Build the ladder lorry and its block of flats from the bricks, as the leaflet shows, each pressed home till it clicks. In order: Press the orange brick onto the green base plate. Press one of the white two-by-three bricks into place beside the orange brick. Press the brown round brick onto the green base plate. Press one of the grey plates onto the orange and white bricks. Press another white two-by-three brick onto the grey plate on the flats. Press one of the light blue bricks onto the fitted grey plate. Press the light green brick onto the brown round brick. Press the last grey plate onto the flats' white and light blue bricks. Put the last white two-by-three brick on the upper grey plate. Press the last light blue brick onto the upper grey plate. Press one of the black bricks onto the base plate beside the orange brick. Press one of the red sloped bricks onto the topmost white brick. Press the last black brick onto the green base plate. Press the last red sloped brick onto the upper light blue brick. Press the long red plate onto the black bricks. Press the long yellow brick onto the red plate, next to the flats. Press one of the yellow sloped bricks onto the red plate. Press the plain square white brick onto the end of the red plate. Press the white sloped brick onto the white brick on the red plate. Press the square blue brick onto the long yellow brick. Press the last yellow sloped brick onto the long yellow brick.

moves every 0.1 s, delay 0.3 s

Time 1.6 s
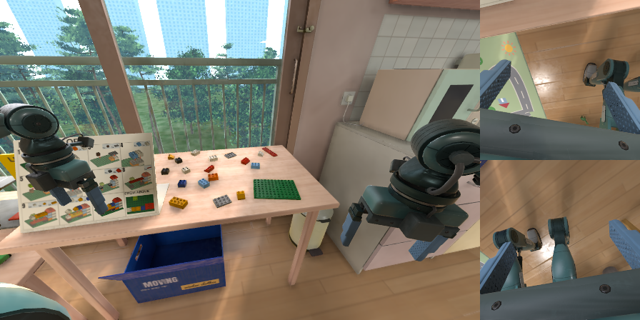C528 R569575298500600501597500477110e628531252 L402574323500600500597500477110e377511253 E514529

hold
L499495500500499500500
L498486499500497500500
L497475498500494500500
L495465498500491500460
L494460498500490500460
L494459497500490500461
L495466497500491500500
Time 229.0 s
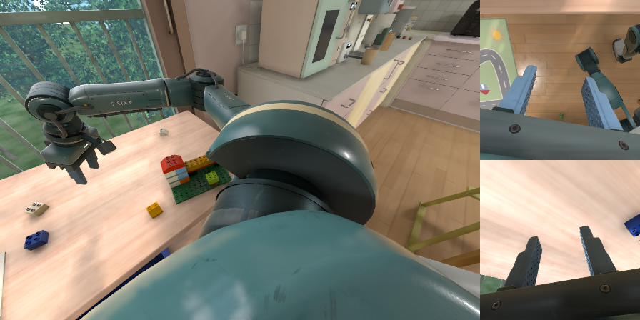C544 R389586320466594499503500400046e476542353 L401556214500600500586500551055e416508141 E429545

R448513483501508507500
R453513485501507507500
R460512487502507506500
R470511491501505505500
R479511494501504504500
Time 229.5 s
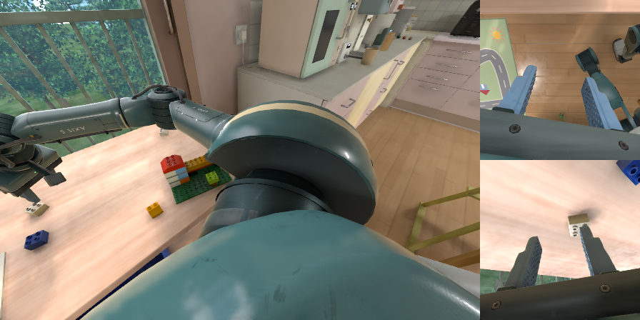C544 R365591311456590504489499401046e460545340 L401556214500600500586500551055e416508142 E429545

R488508498
R494505499
R498502501
hold
hold
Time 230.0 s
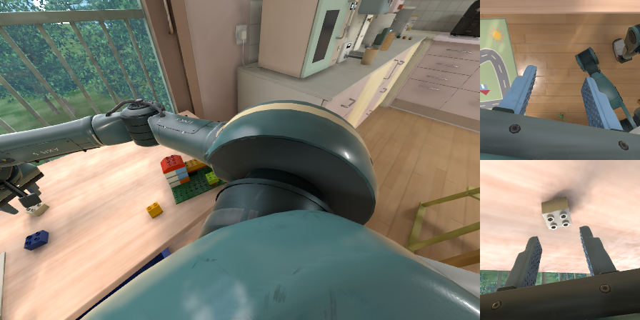C544 R352597307451587509482500402046e450548327 L401556214500600500586500551055e416508142 E429545

R500504499
R500509499
R500514499
R500515500
R500514500
R500511500
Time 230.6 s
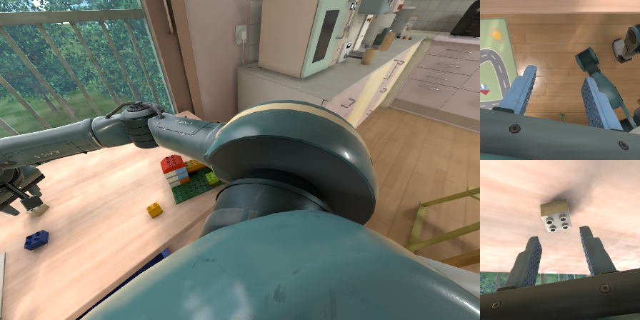C544 R352598306451587509482500402046e450549327 L401556214500600500586500551055e416508141 E429545

R500508500
R500505500
hold
hold
R500500500500500500460
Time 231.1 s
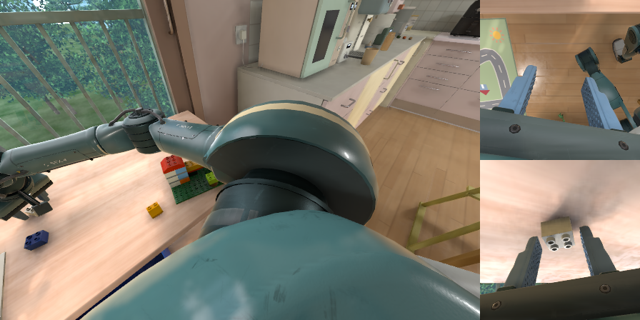C544 R352605306451587509482500402046e450552326 L401556214500600500586500551055e416508141 E429545

R500500500500500500460
R500500500500500500460
R500500500500500500467
hold
hold
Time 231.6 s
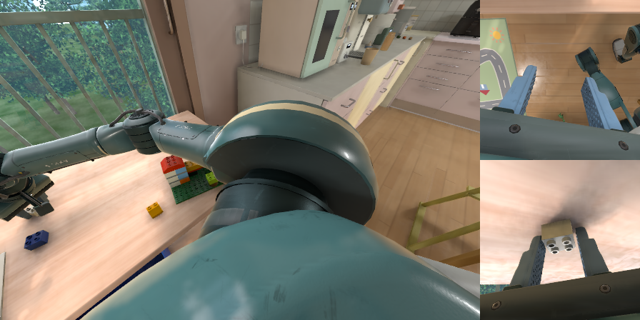C544 R352605306451587509482500402033e450552326 L401556214500600500586500551055e416508141 E429545

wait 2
R500490500
R502480500
R511473504500498500500
R523473509500496500500
R536476514500494500500
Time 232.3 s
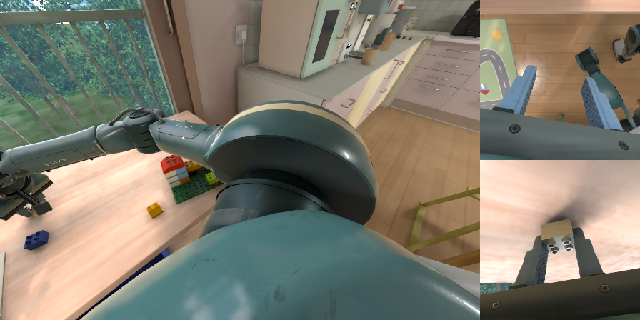C544 R352603306451587509482500402030e450551326 L401556214500600500586500551055e416508141 E429545

R547481517499493499500
R553485520499492499500e545490543
R554487521499491499500
R555488520500491499500
R554488520500491499500
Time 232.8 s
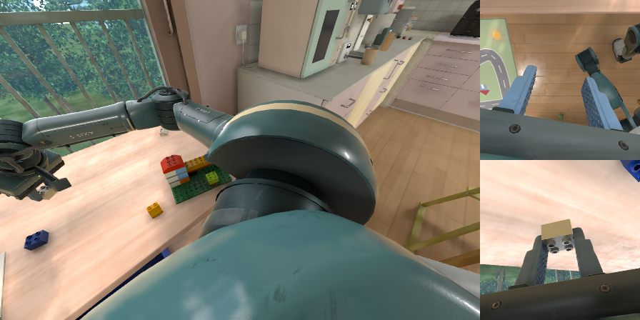C544 R369591313450586505491500400030e461546341 L401556214500600500586500551055e416508141 E429545

R554489520500492499500
R555490521499492500500
R555490521499491500500
R555490521499491499500
R554490520500491499500
